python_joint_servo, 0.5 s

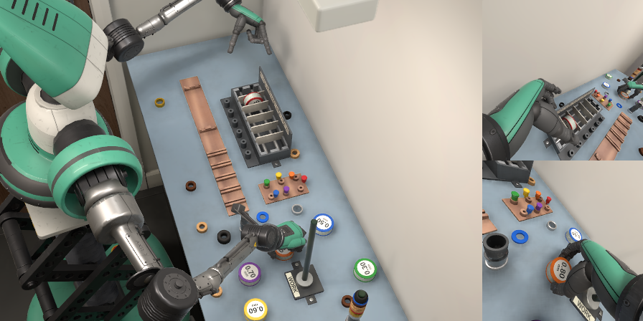R joints 10 86 -34 114 50 -30 35, 440 -359 20, 0 0 -100, 98 18 0, 52, tips 15 11 124, 24 78 125, 6 78 125, -10 43 56, -22 42 51. L joints 62 20 -9 50 78 -90 -11, 622 172 200, -38 -66 -65, -87 50 0, 70, tips 15 12 123, 15 -102 125, 6 -44 74, -10 -40 66, -21 -39 59. Torso joints 242. Base. Camera -47 -1054 1540, 27 53 -80, 89 -46 0
right.servo_j([0.177, 1.509, -0.588, 1.996, 0.867, -0.527, 0.619])
right.gripper.move(0.052)
right.move_thumb(0.015, 0.011, 0.124)
right.move_index(0.024, 0.078, 0.125)
right.move_middle(0.006, 0.078, 0.125)
right.move_ring(-0.010, 0.043, 0.056)
right.move_little(-0.022, 0.042, 0.051)
left.servo_j([1.077, 0.351, -0.164, 0.874, 1.358, -1.570, -0.191])
left.gripper.move(0.070)
left.move_thumb(0.015, 0.012, 0.123)
left.move_index(0.015, -0.102, 0.125)
left.move_middle(0.006, -0.044, 0.074)
left.move_ring(-0.010, -0.040, 0.066)
left.move_little(-0.021, -0.039, 0.059)
torso.move(0.242)
base.move(0.000, 0.000, 0.000)

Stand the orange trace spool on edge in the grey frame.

right.servo_j([0.213, 1.595, -0.546, 2.054, 1.034, -0.547, 0.589])
right.gripper.move(0.037)
right.move_thumb(0.016, 0.027, 0.122)
right.move_index(0.023, 0.070, 0.124)
right.move_middle(0.006, 0.070, 0.123)
right.move_ring(-0.011, 0.043, 0.056)
right.move_little(-0.021, 0.042, 0.051)
left.servo_j([0.883, 0.327, -0.145, 1.223, 1.355, -1.464, -0.259])
left.gripper.move(0.038)
left.move_thumb(0.015, -0.015, 0.124)
left.move_index(0.015, -0.085, 0.125)
left.move_middle(0.006, -0.043, 0.074)
left.move_ring(-0.010, -0.040, 0.065)
left.move_little(-0.021, -0.039, 0.060)
